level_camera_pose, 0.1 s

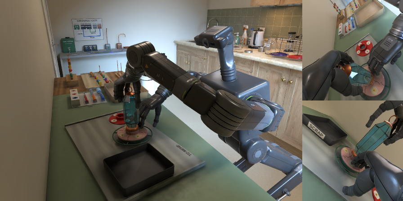R -21 439 826, -24 94 -23, -68 -33 -65, 67, tips 15 6 124, 21 88 125, 4 88 125, -12 89 122, -28 91 109. L -82 308 767, 0 100 0, 59 0 -81, 68, tips 15 -5 124, 21 -88 126, 4 -89 126, -13 -88 122, -27 -91 109. Base. Camera 1332, -1 37 93, 100 2 0
R495610456476594477432467435067t500500500i500500500m500500500r500500500l500500500 L480577442500600500559500419068t500500500i500500500m500500500r500500500l500500500 B500500500

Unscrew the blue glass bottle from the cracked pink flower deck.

R495611457478595478432469434052i500491500r500499500 L479577441500600499517499402068m500499500
